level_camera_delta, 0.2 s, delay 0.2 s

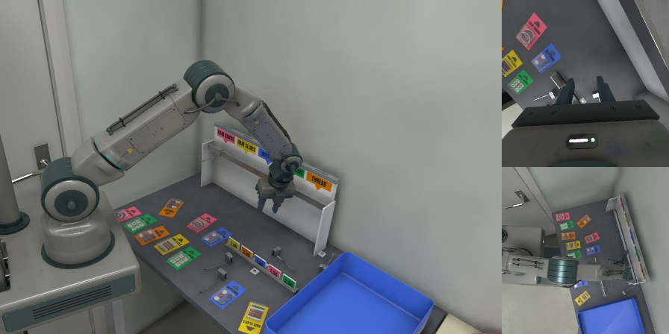R 115 768 1081, -16 97 20, 95 9 30, 42. Base. Camera 906, 4 50 87, 100 -8 0

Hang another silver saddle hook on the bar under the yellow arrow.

R542559436514468496500 B500500500
